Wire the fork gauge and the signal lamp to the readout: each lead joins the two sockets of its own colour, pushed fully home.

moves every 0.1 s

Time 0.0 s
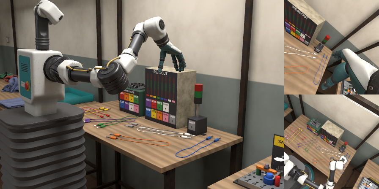C512 R531551620500600500577500564096t515488623i521606624m504606625r487607622l472604602e472549553

R500498502
Rm500498500
Ri498500500m500481499r500489501l500498501
Ri496500500m500456485r500458494l502476507
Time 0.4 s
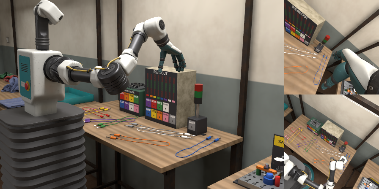C512 R531551620500600500577500564096t515488623i520606624m504593625r487598623l472602604e472549553

Ri495500500m502446462r502437467l506446496
Rm502461457r503451448l507440468
Ri498500500m502484470l505463455
Rl501490466
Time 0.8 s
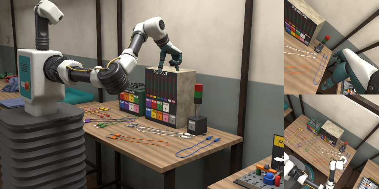C512 R531551620500600500577500564071t515488623i516605624m506544579r490539572l479537569e472549553

Rm500499494
Rm500500496r500500498l500502495
R499495501r500501496l501501497e500498500
R499488501r500501496e503499504
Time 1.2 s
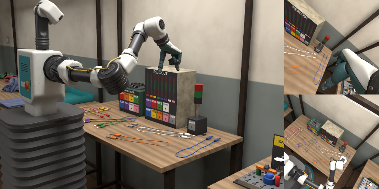C512 R531550620500600500577500564072t515488623i515606624m506544575r490540568l479539560e472549553

R499480501r500500498l500500499e507498508
R499473502r500500499e512500516
R500470503e517503525
R500470503e514496522
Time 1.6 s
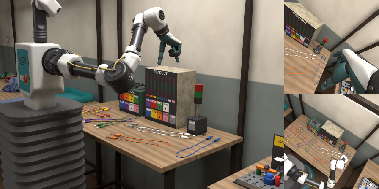C512 R531539620500600501577499564072t515488623i515606624m506544575r490540566l479539560e477550560

R500474503e506486511
R500478502e499480500
R500478501e498478499
R499477501e499478500
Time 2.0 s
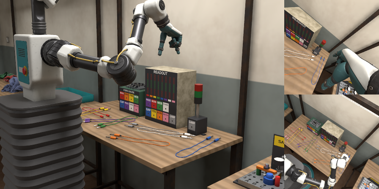C512 R531530620500600500577500564072t515488623i515606624m506544575r490540566l479539560e479543564

R499478502e499479499
R500482502e494475491
R500489502e492477486
hold
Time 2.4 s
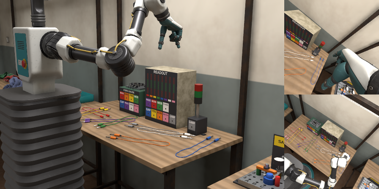C512 R531524620500600500577500564072t515488623i515606624m506544575r490540566l479539560e478534562

hold
hold
hold
R500498503t500501500i500499500
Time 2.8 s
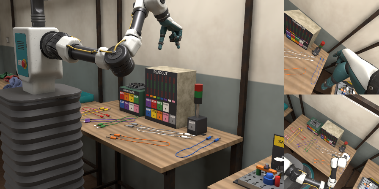C512 R531524620500600500577500564072t515488623i515605624m506544575r490540566l479539560e478533561

R501507507501499501500t500512502i500489502
R504518513502498502500t500514501i500487501
R507531520504496503500t500513499i500485496
R509541526506495504500t500510493i500488490
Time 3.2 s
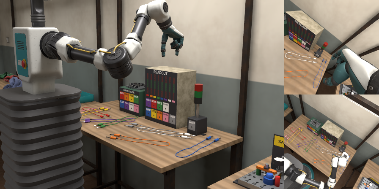C512 R533535626496600504574500567047t515504624i515587623m506544575r490540566l479539560e476535560

R509547527506496505500t500512486i500487483
R507550528506496505500t501510484i501490487
R505552526506496505500t501511489i501490493
R502552523506497505500t501512495i501491499
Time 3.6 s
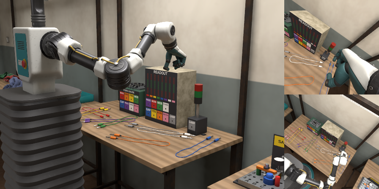C512 R536554636489599511570500571028t516516608i516574608m506544575r490540566l479539560e475546563

R499553521506498505500i501495500
R496554519505499505500t501508499i501495500
R494554516505499505500t500502499i501494498m500500499r500500499l500500499
R492554513505500505500t500497500i500497500m500499500r499500500l501500500
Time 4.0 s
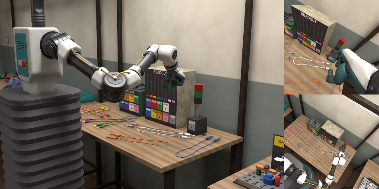C512 R534580645480596520569500573013t517527606i518565607m506544574r490540566l479539559e471560567

R489554511505500504500t500500501m500499500r499500500
R486555509505501504500t500504499i500495499r500500499l500500499
R483555507505502504500t501515494i502486493m500500497r500500497l500500498
R482553505504502504500t500501500i500502500m500501500r501500500l500500501
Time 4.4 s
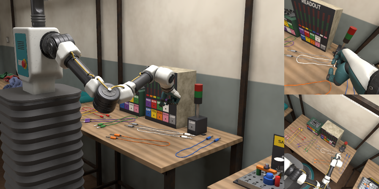C512 R529601648475593526570499572005t517531605i518559605m506543573r490540565l479539558e463572568

R480552503503502504500r500500501l500500501
R480549501503503504500
R481543501503503503500
R484534500502502502500
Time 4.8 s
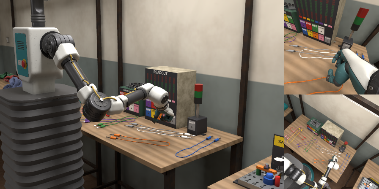C512 R520624649470590532572499569012t517528606i518566607m506544574r490540566l478539559e454581569

R488525500501501502500
R492516500501501501500
R495507501
R498501501
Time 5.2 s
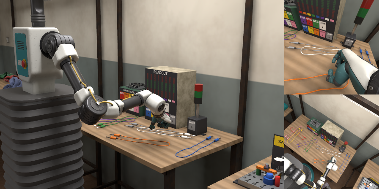C512 R518631649469589534573500568012t517528607i518566607m506544574r490540566l478539559e449584569

hold
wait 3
R499497501
R499496502
hold
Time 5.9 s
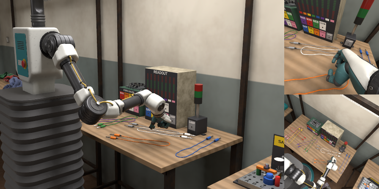C512 R518630649469589533573500568012t517528607i518566607m506544574r490540566l478539559e449584569

R499498501
hold
B500501501
B498507509
B495519526
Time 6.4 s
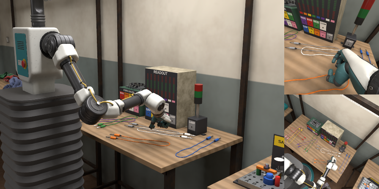C512 R517630649469589533573500568012t517528607i518566607m506544574r490540566l478539559e449584570

B492532544
B490542556
B489545559
B489542555
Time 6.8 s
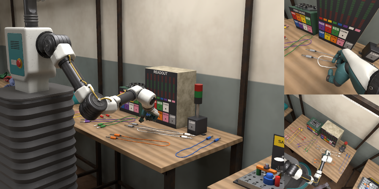C512 R503630676465589529563500577012t517528607i518566607m506544574r490540566l478539559e445585591

B492532543
B495517525
hold
hold
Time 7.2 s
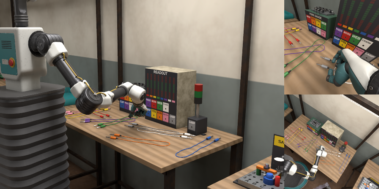C512 R488630696463589525554500584012t517528607i518566607m506544574r490540566l478539559e442584602

hold
hold
hold
hold
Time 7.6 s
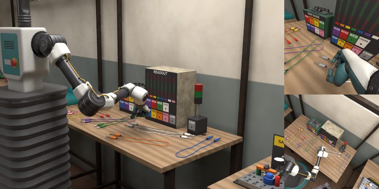C512 R490630695462589525555500584012t517528607i518566607m506544574r490540566l478539559e442584602

hold
hold
hold
hold
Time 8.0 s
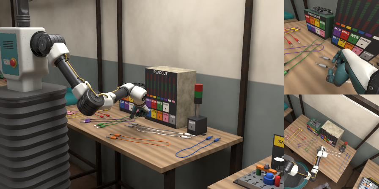C512 R489630695462589525555500584012t517528607i518566607m506544574r490540566l478539559e442584602

R496506507500499500500
R491514515
R488522521500498500500
R488525521
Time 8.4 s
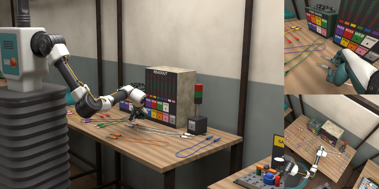C512 R487636700462589525553500585012t517528607i518566607m506544574r490540566l478539559e438590609

R491527516499498500500
R495526508
R498520502
R499513500
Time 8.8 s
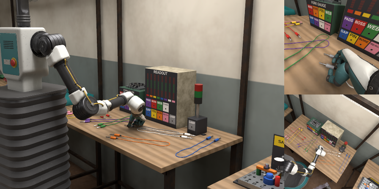C512 R484647705461589523552501586012t517528607i518566607m506544574r490540566l478539559e433595618

R499506500
hold
hold
hold
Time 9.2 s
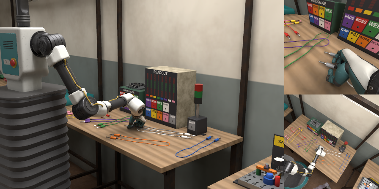C512 R484648704461589523552500586012t517528606i518566607m506544574r490540566l478539559e433595618

R500500500t500505500i500495500
hold
R500500500
Ri501496500
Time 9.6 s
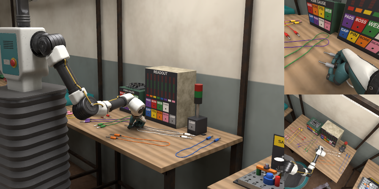C512 R485648704461589523552500586006t518532606i518562607m506544574r490540566l478539559e433595619

Ri501496500
Rt499502500i500496500
Rt500498500i499500500
Rt500503498i500496498m500500499r500500499l501500499
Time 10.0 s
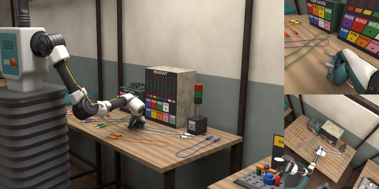C512 R485648705461589523552500586004t518533606i518559608m506544574r490540566l478539559e433595619

Rt501508496i502492496m500500497r500500497l501500497
Rt501511495i502490495
Rt500508496i501493496m500500497r500500497l501500497
Rt500508497i501492497m500500497r500500497
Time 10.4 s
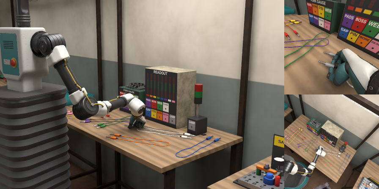C512 R485649704461589523552500586001t518535605i519558606m506544571r490540562l479539556e433595618

R500497500500501500500t501511495i502490495m500500497l501501498
R501486498500503500500t502515493i503486493m500500497r500500497l500500498
R504475497500508500500t501513493i502487493m500500497l500500498
R512473492500518500500t501508496i502491496m500500497r500501497l500500498
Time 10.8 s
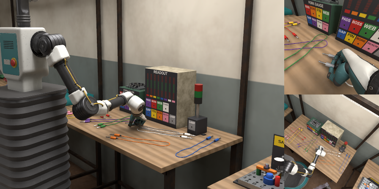C512 R486644704462589525556500583001t518535606i519558607m506544567r490540559l479540554e434594615

R518478488501528500500t501506497i501494497m500500497l500501498
R521485486501534500500t501507497i499493496m500500497
R521489486501536500500t501509496i500491495m500501498r500501499l500501499
R522491486501537500500t501511494i501490494l500501499
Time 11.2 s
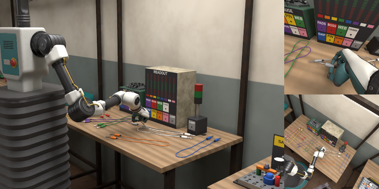C512 R495637698477589540587500550001t518535606i519558607m506544563r490541557l478541552e429595608

R523492487501537500500t502512493i502489493r500501499
R524492486501538500500t502514492i503487492r499502499
R524492486501538500500t502515492i503486492
R523492486500538500500
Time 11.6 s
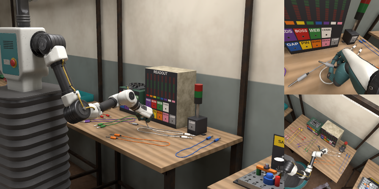C512 R506634692501588548600500499001t518535605i518557607m506545563r490543556l478541551e424598612

R524492487500538500500
R524492487500538499500
R524494488500538499500
R528502493500536500500
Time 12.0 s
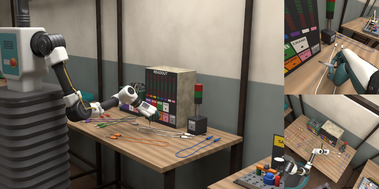C512 R517631686526587541585500447001t518535605i518557607m506545563r490543556l478541551e425600625

R531512499500532500500
R529521508500520500500
R524525515500508500500
R517519516
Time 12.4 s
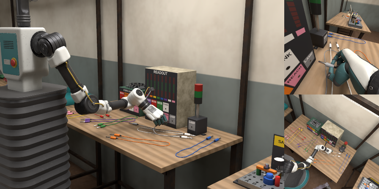C512 R530639688538587532565500424001t518535605i518557607m506545563r490543556l478541551e432596643

R511509512
R506502506
R502499502t501511495i502489494
R499499501t501506497i501494496m500501499r500501499l500501499
